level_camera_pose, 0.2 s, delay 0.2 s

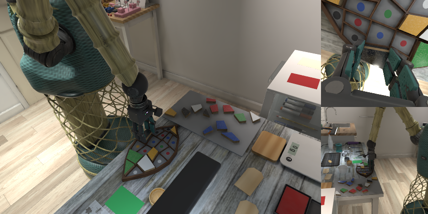R -123 619 568, 0 100 0, -59 0 -81, 49. Camera 668, -6 65 75, 100 10 0
R469655392500600500441500419049

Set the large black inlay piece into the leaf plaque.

R469657392500600500440500420043
